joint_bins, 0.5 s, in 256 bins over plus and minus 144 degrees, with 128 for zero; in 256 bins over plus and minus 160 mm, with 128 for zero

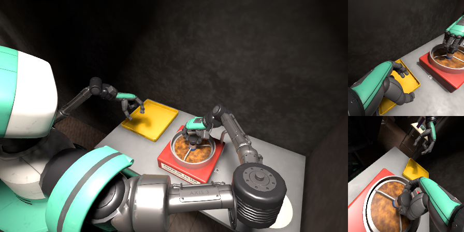R joints 100 65 -110 98 126 -57 -69, 449 -225 161, 1 0 -100, 6 100 0, 38, tips 15 21 124, 24 73 125, 6 75 125, -10 43 56, -22 42 51. L joints 26 36 -25 126 49 -80 40, 429 71 206, -12 -39 -91, -96 26 1, 52, tips 15 -13 124, 24 -80 125, 6 -80 125, -10 -40 66, -22 -39 60. Torso joints 325. Base. Camera -40 -416 804, 63 37 -69, 49 -87 -2

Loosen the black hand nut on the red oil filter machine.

126 109 130 108 129 95 82 59 128 130 127 128 126 127 128 127 128 128 128 128 128 128 128 128 128 128 128 128 128 128 138 128 128 128 128 128 128 128 128 128 128 128 128 128 128 128 127 128 128 128
